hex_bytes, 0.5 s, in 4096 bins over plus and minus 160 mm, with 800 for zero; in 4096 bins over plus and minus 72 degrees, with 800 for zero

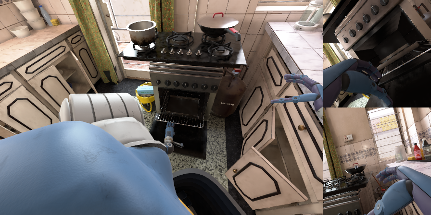R 485 420 437, -60 37 71, 62 -35 70, 116, tips 15 -27 139, 23 111 142, 6 111 142, -11 111 137. L 28 1005 609, 18 77 61, 5 61 -79, 56, tips 15 -6 144, 23 -77 142, 6 -77 142, -10 -78 137. Camera 1344, -5 75 65, 100 7 0

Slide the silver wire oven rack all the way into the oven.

7FD8007F98008008000008008008008008008008008008008008008008008629B67F17DF85B850800800800800800800800800800800800800
